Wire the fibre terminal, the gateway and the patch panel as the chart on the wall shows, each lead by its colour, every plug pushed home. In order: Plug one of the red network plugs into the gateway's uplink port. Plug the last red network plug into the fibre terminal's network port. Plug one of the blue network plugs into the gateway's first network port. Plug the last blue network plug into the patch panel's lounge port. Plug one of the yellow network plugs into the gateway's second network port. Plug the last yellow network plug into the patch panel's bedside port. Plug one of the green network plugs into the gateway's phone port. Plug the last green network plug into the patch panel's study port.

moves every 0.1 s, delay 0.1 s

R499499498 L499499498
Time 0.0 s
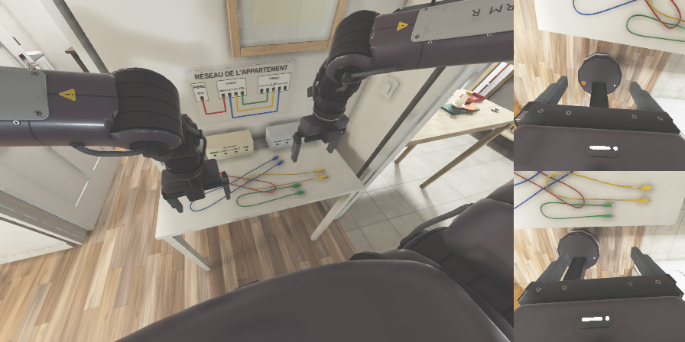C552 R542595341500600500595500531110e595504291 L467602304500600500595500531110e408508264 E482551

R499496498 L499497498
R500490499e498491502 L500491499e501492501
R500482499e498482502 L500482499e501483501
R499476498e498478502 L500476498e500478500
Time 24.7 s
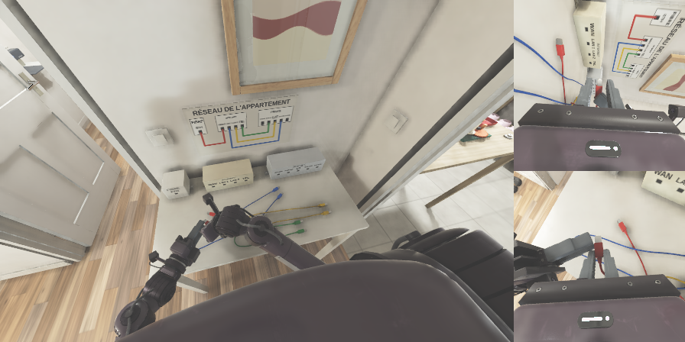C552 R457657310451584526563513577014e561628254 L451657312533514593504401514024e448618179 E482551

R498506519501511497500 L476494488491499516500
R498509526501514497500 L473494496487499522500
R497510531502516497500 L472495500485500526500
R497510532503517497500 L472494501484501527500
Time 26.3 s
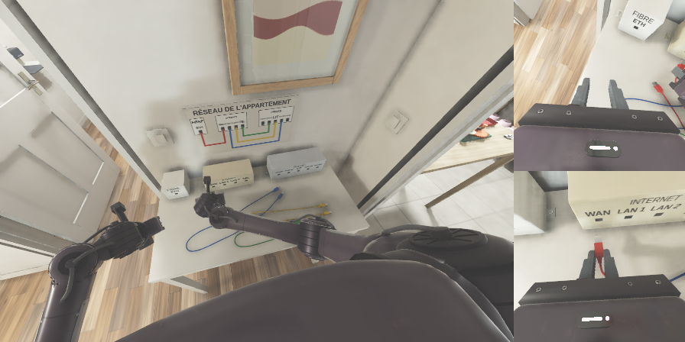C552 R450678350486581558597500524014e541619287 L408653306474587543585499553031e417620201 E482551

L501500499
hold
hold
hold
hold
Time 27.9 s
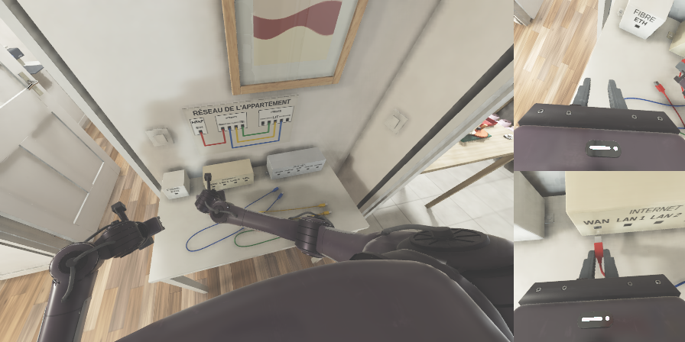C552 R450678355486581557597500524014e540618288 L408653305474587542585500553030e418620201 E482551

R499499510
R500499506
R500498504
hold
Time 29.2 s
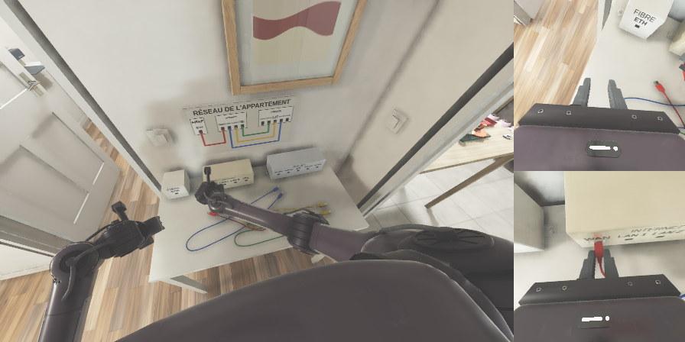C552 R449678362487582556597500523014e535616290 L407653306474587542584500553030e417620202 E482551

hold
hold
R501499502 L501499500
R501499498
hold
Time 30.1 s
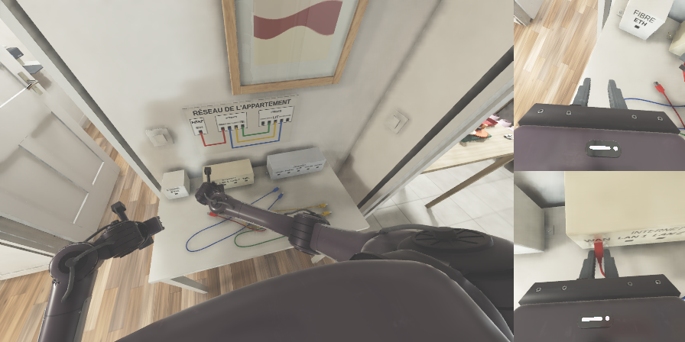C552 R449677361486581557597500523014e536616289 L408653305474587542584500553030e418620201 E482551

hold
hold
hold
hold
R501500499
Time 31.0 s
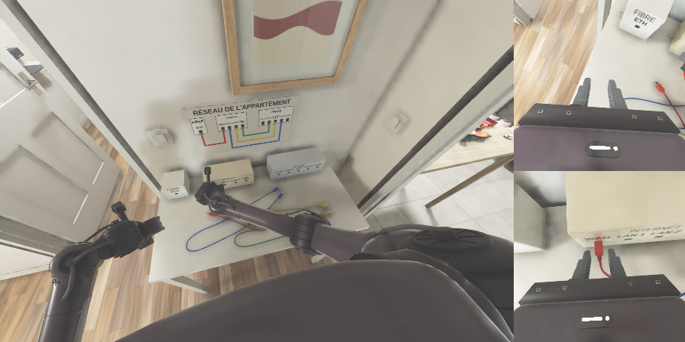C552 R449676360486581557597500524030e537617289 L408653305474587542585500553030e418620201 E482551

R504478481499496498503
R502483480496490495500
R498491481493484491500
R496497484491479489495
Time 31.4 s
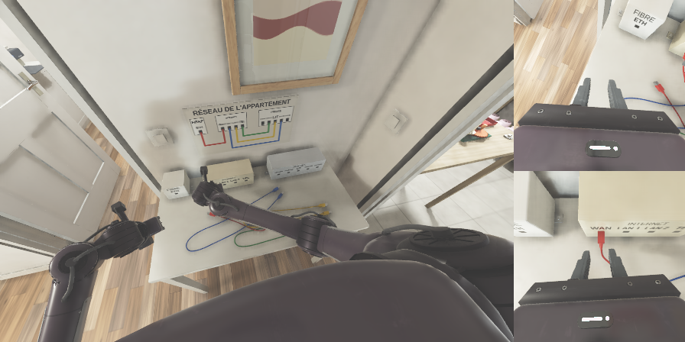C552 R450668353485584552594496534033e541618289 L408653306474587542585500553030e418621201 E482551

R495501485491478489500
R497501490494486493500e492498500
R500499496498495498500e498496507
Re501495509
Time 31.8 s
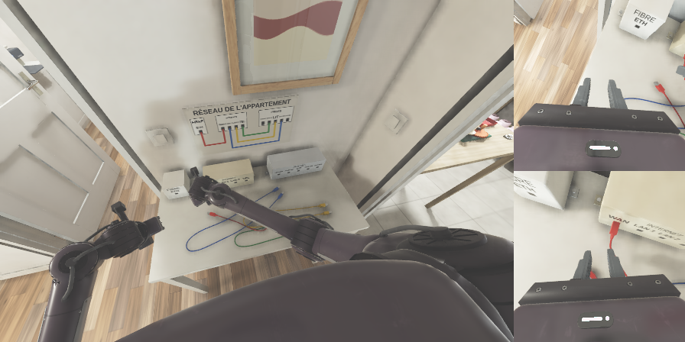C552 R448668347485591539581489557027e538619286 L408653306474587542585500553030e418621201 E482551

R502499499499499500500e500495509
R499501494496491497500
R496502489493481494500
R495503485492477493500
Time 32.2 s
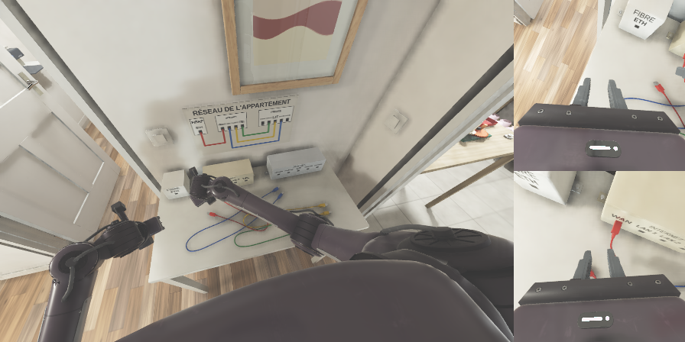C552 R447669346484593534575489565027e537617289 L408653305474587542584500553030e418620201 E482551

R496504486492479494500
R497505488493481496500
R497505489493481497500e485493503
R497504490494482498500
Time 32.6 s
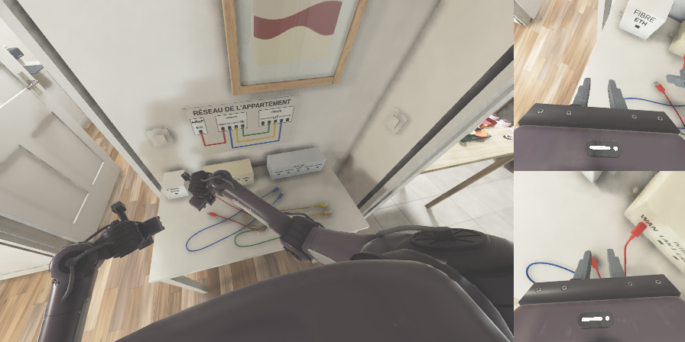C552 R445671340484597518549492587027e531616286 L408653306474587542584500553030e418620201 E482551

R497504491494484498500
R499503492495487498500
R499501494497491500500
R501500496499496500500
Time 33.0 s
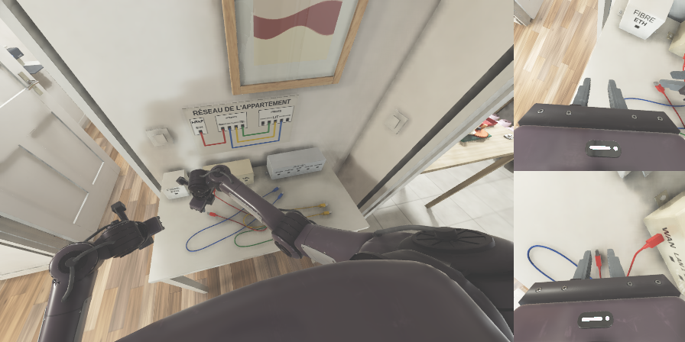C552 R444673337484598506528498596027e525613287 L408653305474587542584500553030e418621201 E482551

hold
hold
hold
R501505499
R501510499
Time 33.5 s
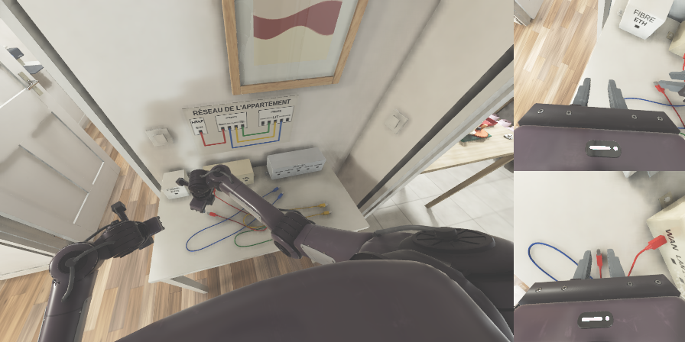C552 R444673336484599506526499597027e525613288 L408653305474587542585500553030e418621201 E482551

R502515499500499500500
R502518498
R502518498
R502515499
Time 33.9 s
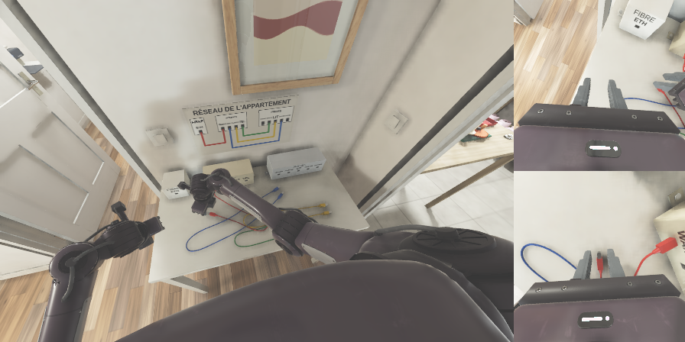C552 R444680336484599505525499597027e526613289 L408653305474587542585500553030e418621201 E482551

R501510499
R501506499
R501503499
hold
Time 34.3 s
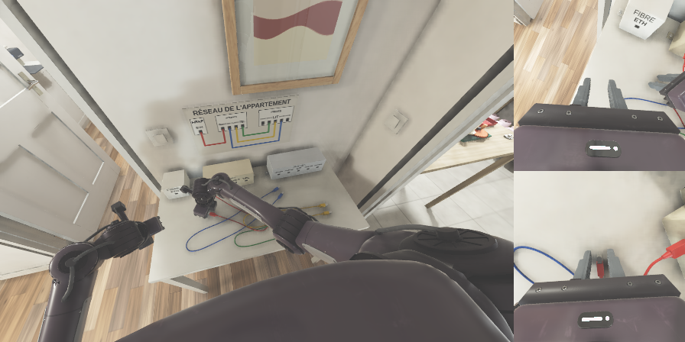C552 R444685336484599505525499597027e526613289 L408653305474587542585500553030e418621201 E482551

hold
R501499499500500501473
hold
hold
hold
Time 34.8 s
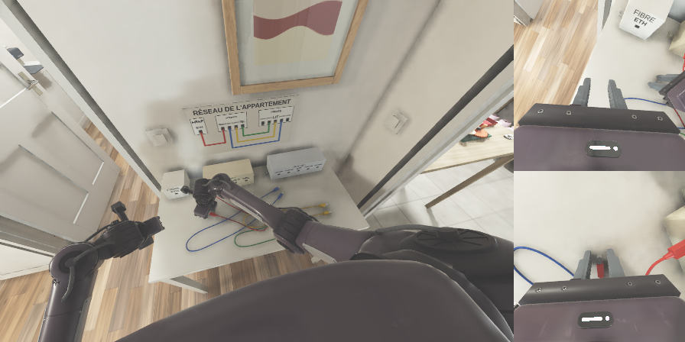C552 R444686336483598505525499597020e526613289 L408653305474587542585500553030e418621201 E482551

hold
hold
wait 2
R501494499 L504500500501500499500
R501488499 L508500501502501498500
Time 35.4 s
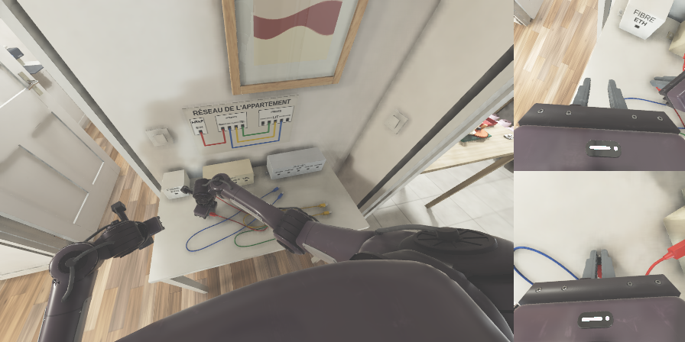C552 R444686336483598505525499597007e526613289 L408653305474587542585500553030e418621201 E482551

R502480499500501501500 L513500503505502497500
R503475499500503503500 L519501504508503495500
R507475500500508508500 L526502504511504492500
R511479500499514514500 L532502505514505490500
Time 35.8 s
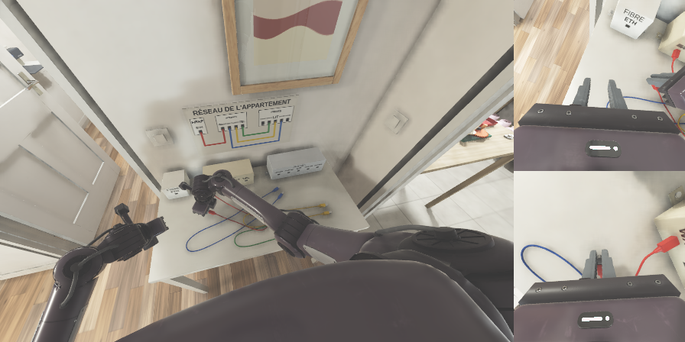C552 R444678336481598506527500596008e527615287 L413654307479585549586492551030e411616196 E482551

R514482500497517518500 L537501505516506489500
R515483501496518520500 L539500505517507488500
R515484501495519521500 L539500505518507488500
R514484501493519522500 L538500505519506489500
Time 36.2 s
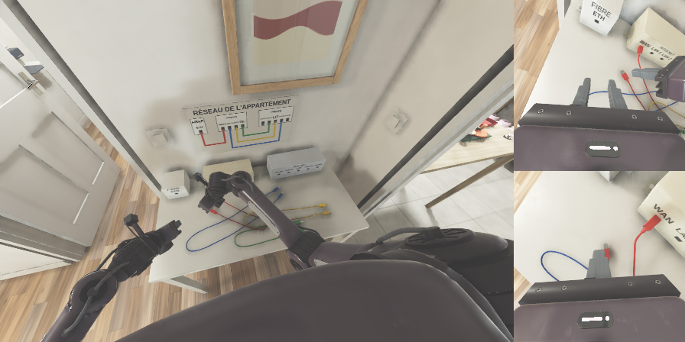C552 R449669336459591509548512587000e537623276 L428655310498574567586467539030e405607187 E482551

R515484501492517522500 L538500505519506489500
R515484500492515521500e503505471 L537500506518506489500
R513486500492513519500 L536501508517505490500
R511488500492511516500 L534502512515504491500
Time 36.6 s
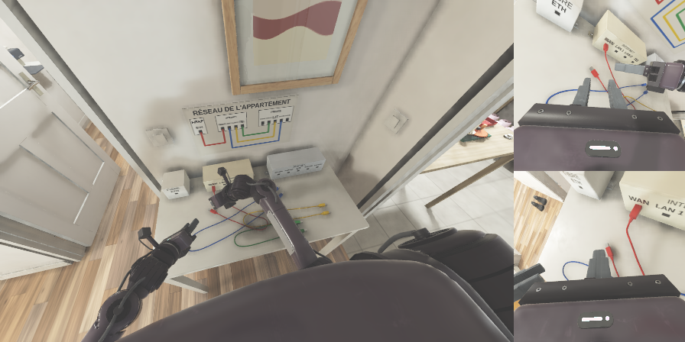C552 R455662337435575514560539569000e540627261 L444655313515552584581445519030e411608182 E482551

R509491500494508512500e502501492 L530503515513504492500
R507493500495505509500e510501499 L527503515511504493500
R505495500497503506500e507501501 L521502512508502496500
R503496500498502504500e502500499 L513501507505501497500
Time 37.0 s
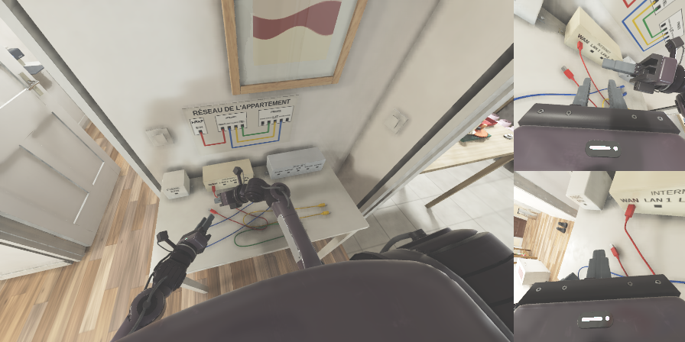C552 R459658337424563516559558556000e542627256 L456657319526531591574433502030e419615185 E482551

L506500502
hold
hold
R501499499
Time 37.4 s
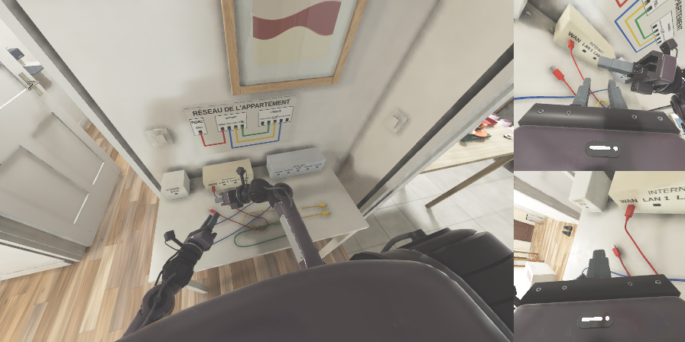C552 R459658337422560516558561554000e542627256 L460657321527527592573431498030e421617187 E482551

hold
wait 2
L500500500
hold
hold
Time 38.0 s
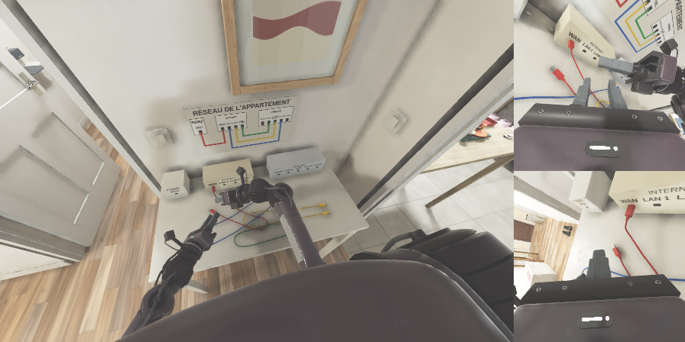C552 R459658337422560516558561554000e542627256 L460657321527527592573431499030e421617187 E482551

hold
R498502500502499497514 L498499498499500501500
R495505501504496492512 L495499497498500502500
R491509502506493486500 L490499497496499503500
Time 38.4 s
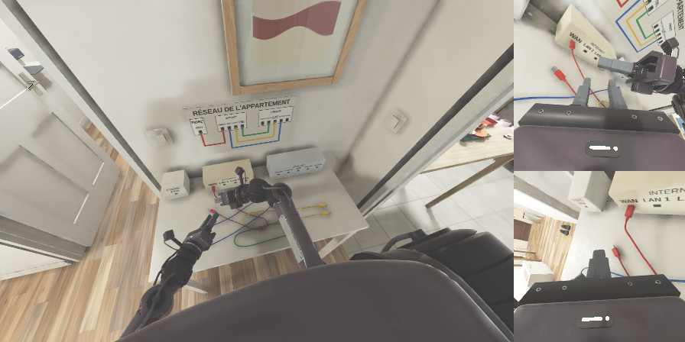C552 R458658337424563516559557556000e542627256 L459657321527528592573432499030e420616187 E482551

R487513503507490480522 L486500496493498504500
R485516503508488477500 L485499495492497505500
R485516503508486477520 L484499495492497505500
R487515503506485477500 L484499495492498505500
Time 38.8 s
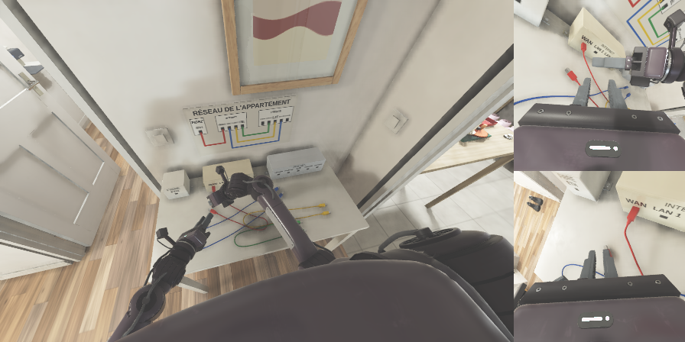C552 R452665339443581513562532572013e542626267 L453657319522539590577437508030e418615185 E482551

R487513503505485477500 L485498495492498505500
R487512503504485478500 L485498495493497504500
R489511503502486480500 L486499495494498504500
R492507502501490485500 L490499496495499503500
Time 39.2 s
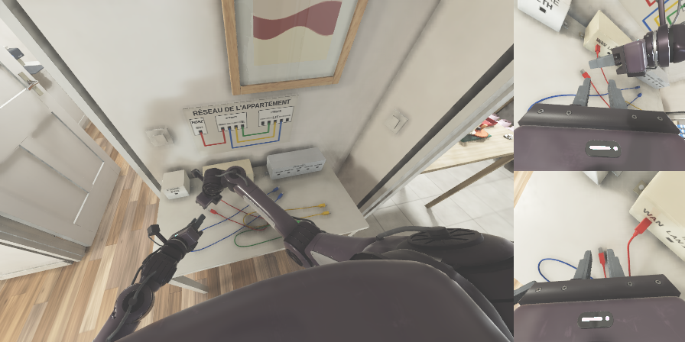C552 R446671340471595509550506586026e533619283 L446657317516550585581444518030e414612185 E482551

R496504501501494491500 L494498498497499502500
R500502499500497496500 L499499498498499502500
hold
L502499499500500500500
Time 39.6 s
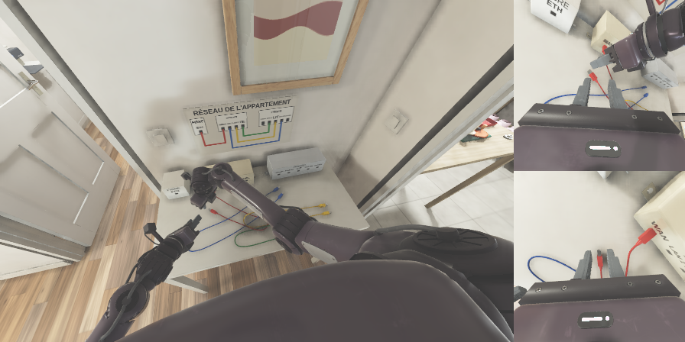C552 R444673341483598508543500590026e526613290 L443657316513555583582447522030e413611185 E482551

hold
R501499500
R501500500
R501504499500499500500
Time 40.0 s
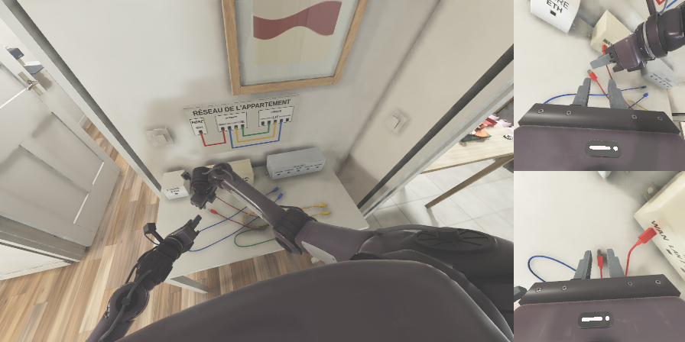C552 R444673341483598508543500590026e526613290 L443657316513554583582447522030e412611185 E482551

R501509498
R501515498500499500500
R501518499501498500500
R501517499
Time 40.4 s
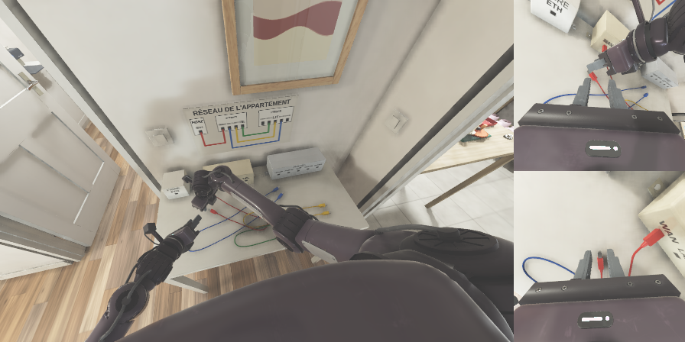C552 R444679340483598508542500591026e526612290 L443657316513554583582447522030e412611185 E482551

R501514499
R501511499
R501507499
R501503499
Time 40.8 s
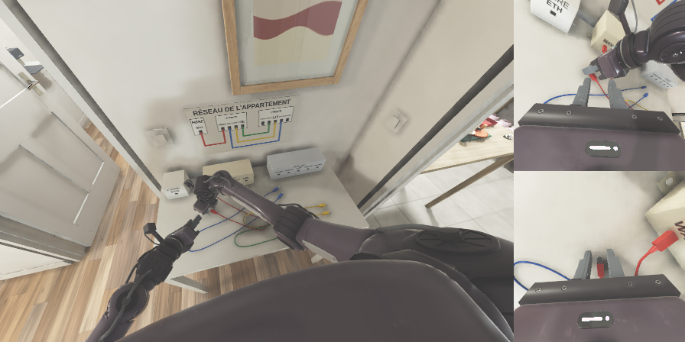C552 R444685340483598508541500591026e526612291 L443657316513554583582447522030e412611185 E482551

hold
hold
R501499499500500501474
hold
R502499499500500500500
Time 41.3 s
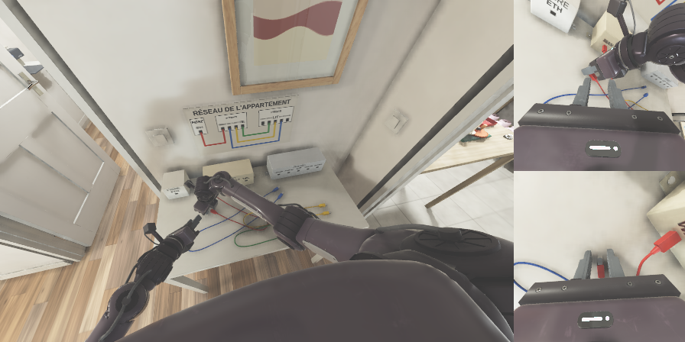C552 R444686340482598508541500591026e526612291 L443657316513554583582447522030e412611185 E482551

hold
hold
hold
hold
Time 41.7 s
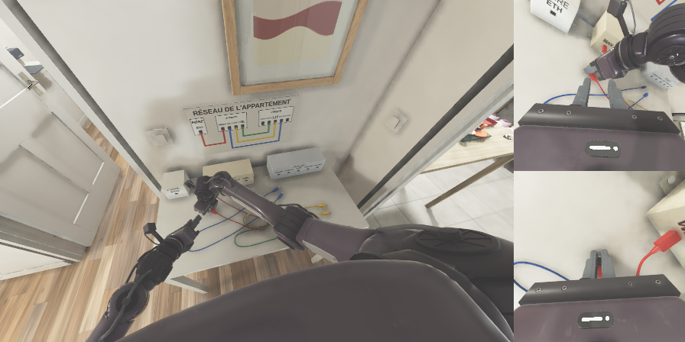C552 R444686340483598508541500591007e526612291 L443657316513554583582447522030e412611185 E482551

hold
R501494499 L502499500
R501488499 L504500500501501500500
R502481499500501501500 L505500500502501499500
R503476499499503504500 L507501499502501498500
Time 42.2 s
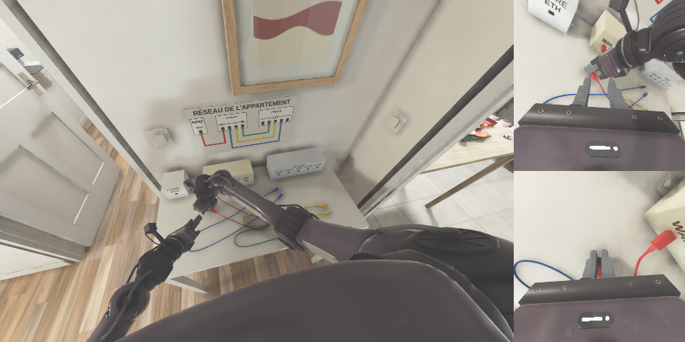C552 R444682340482598508541500591007e526612291 L444657317514553583582446520030e413611185 E482551

R507477497499508509500 L509501498502501497500
R511482496498512514500 L510501497503502497500
R514486495497515518500 L511501496504502497500
R515488495496517521500 L512502495504502496500
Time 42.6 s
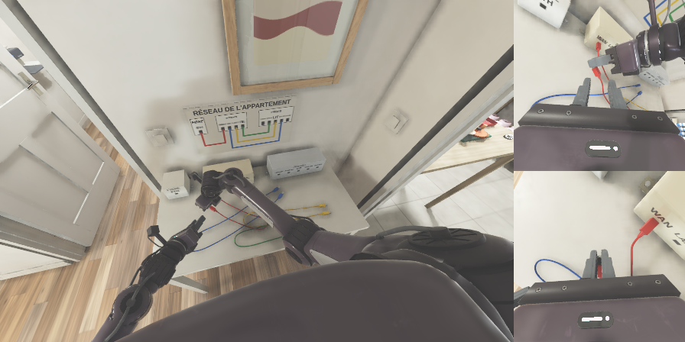C552 R447673339468594509552510585007e533618285 L447657316518549585580442516030e414612184 E482551

R515488494494517522500 L512502495504502496500
R515488494492517522500 L512501496504502496500
R515488495491516522500 L512502498505502496500
R515489495491514522500e507507469 L513503500505503496500
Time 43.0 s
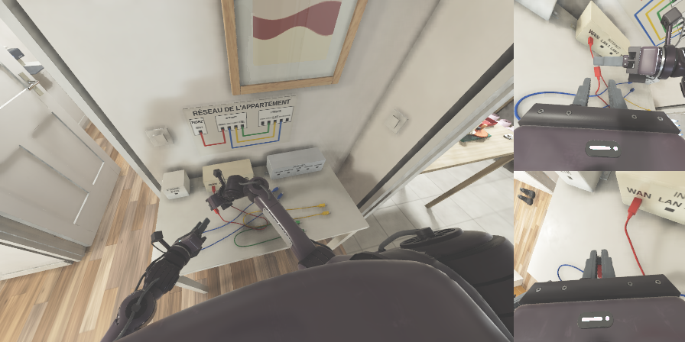C552 R453668337442580512565537567007e542626269 L452658315524543587576436510030e415611183 E482551

R513490495492511519500 L515505506504503496500
R512491496493509515500 L516506511503502496500
R508494498494506511500 L513506511503501497500
R505496498496503507500 L509504508502501499500
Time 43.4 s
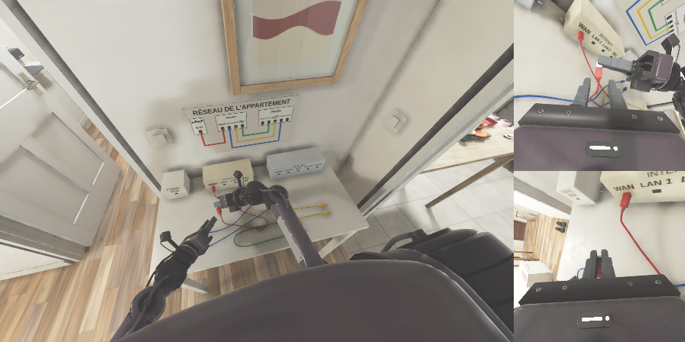C552 R458664336425565515562560550007e544628257 L458661318529536589573431504030e418615185 E482551

L505502503
L502500500
hold
hold
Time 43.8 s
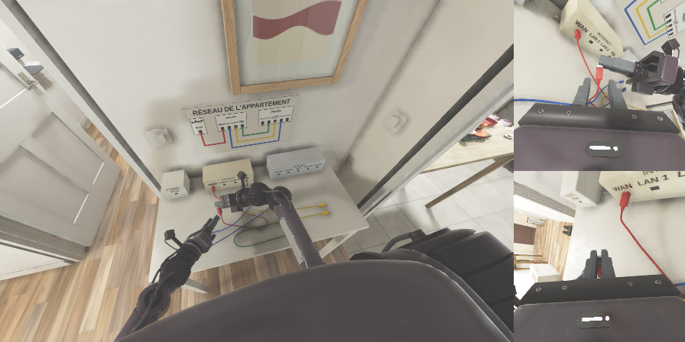C552 R459663335423562514560564548007e544628256 L459662320530535589572431502030e420616187 E482551

hold
hold
hold
R501500499
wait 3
L502501504
L504503509501500499500
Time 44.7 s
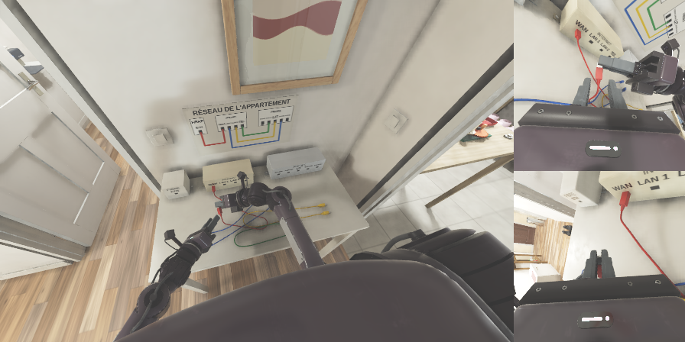C552 R459663335423562514560564548007e544628256 L459662320530535589572431503030e420616187 E482551

L506505513501499499500
L506505515501499500500
L506505514
L505504512
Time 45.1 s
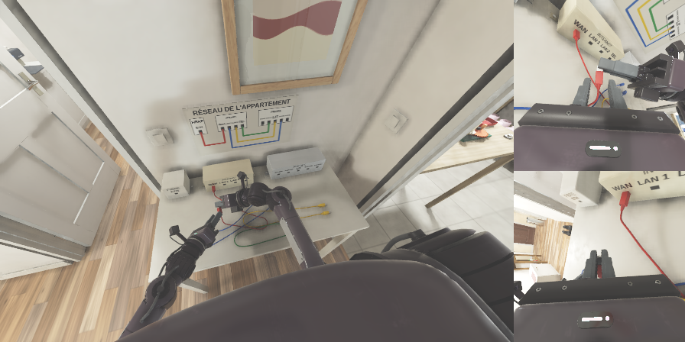C552 R459663335423562514560564548007e544628256 L461664325529533590572430502030e423620192 E482551

L504503508
L503502505
hold
hold
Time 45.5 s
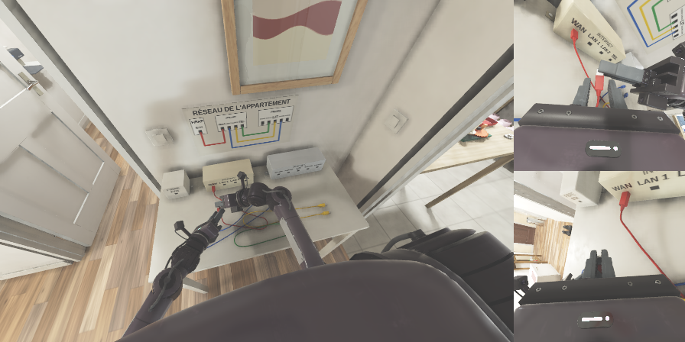C552 R459663335423562514560564548007e544628255 L462666329529533590572431502030e424622196 E482551

L500499499500500500470
hold
hold
L501499500
hold
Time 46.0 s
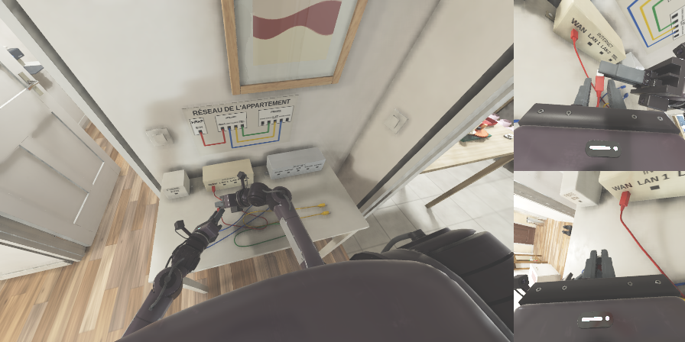C552 R459663335423562514560564548007e544628256 L463666330529533590572431502021e424622196 E482551

hold
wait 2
R500499499500500501514
R500499499500500501513
hold
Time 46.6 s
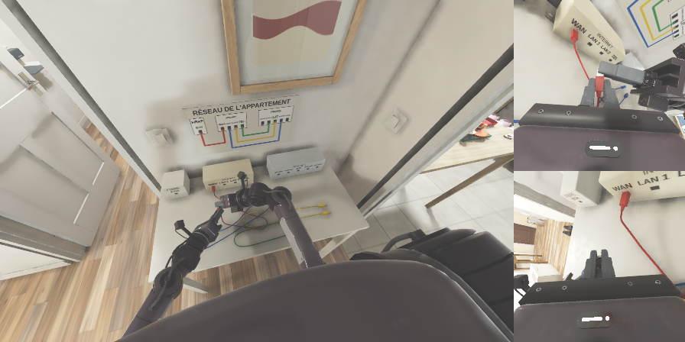C552 R459663335422561514560564548007e544628256 L462666330529533590572431502014e424622197 E482551

hold
hold
hold
R504497499
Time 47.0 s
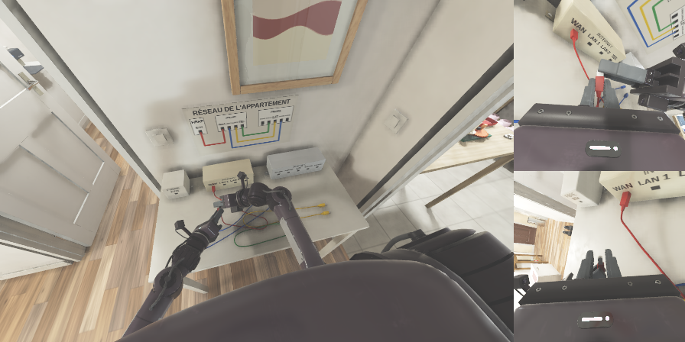C552 R459663335422561514560565548020e543628256 L463666330529533590572431502014e424622197 E482551

R508492500
R516487502499501499500 L498499499500500501500
R525482504498503498500 L495500500499500502500
R532484507495506496505 L486501501496499506500
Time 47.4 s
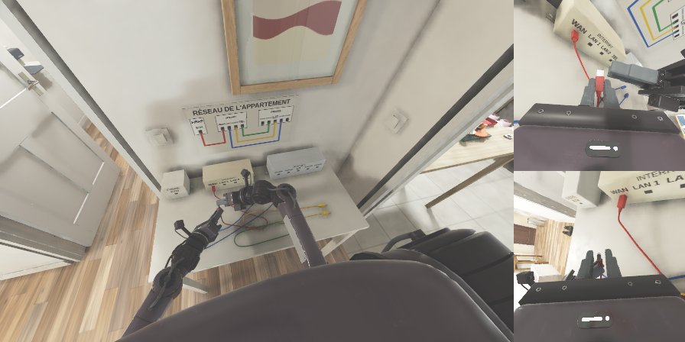C552 R464659336423562515561564546020e544628256 L462666330529534589573431502014e424622197 E482551

R536492512491510492500 L475501503492499510500
R538498516488513489504e514498525 L466502504490499513500e479494510
R539503518486516488500e524497532 L462502505489499515500
R540505519487518487506e528495534 L460503505488499516500
